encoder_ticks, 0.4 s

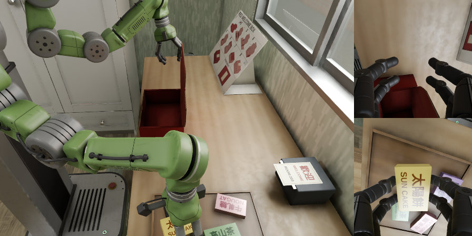R joints 25 -7 65 53 124 143 -9, 480 -385 85, 0 0 -100, -30 95 0, 50, tips 18 -32 146, 18 34 146, -18 33 147, -18 -33 147. L joints 25 -15 72 67 73 -151 -140, 492 343 159, 22 -8 -97, 97 -3 22, 50, tips 19 33 147, 18 -33 147, -18 -33 147, -18 33 147. Torso joints 642. Base. Camera 454 -647 646, 5 76 -65, 100 -6 0
2335,1969,2783,2652,3455,3679,1946,50,18,-32,146,18,34,146,-18,33,147,-18,-33,147,2331,1882,2862,2811,2874,333,458,50,19,33,147,18,-33,147,-18,-33,147,-18,33,147,642,0,0,2048

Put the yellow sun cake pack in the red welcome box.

2270,1899,2846,2689,3399,3748,1989,35,18,-23,145,18,20,144,-18,20,144,-18,-20,144,2333,1881,2862,2812,2875,332,457,51,19,33,147,18,-33,147,-18,-33,147,-18,33,147,642,0,0,2048
